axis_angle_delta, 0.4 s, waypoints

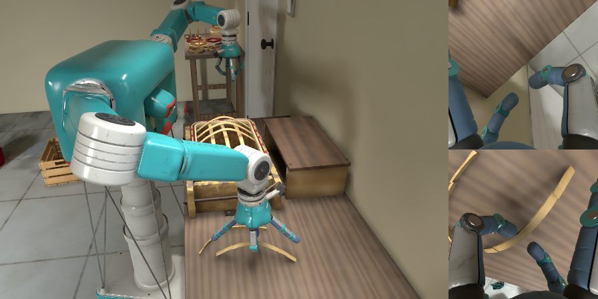R 444 -357 55, 7 0 -100, 1 -100 0, 21, tips 0 -19 111, 94 0 111, 0 16 111, -97 0 108. L 296 385 227, 0 0 -100, -97 -25 0, 21, tips 0 17 111, 96 0 109, 0 -17 111, -96 0 109. Base. Camera 467 -929 628, -14 86 -49, 99 14 -3

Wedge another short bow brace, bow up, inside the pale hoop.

right position: 0.0 0.0 -0.3; rotation: 0.08 -1.00 0.00 2.3; gripper: 2.1; thumb: 0.0 0.1 0.0; index: 0.3 0.0 -0.3; middle: 0.0 0.1 0.0; ring: 0.1 0.0 0.0
left gripper: 2.1; thumb: 0.0 0.0 0.0; index: 0.0 0.0 0.0; middle: 0.0 0.0 0.0; ring: 0.0 0.0 -0.1
base: 0.0 0.0 0.0
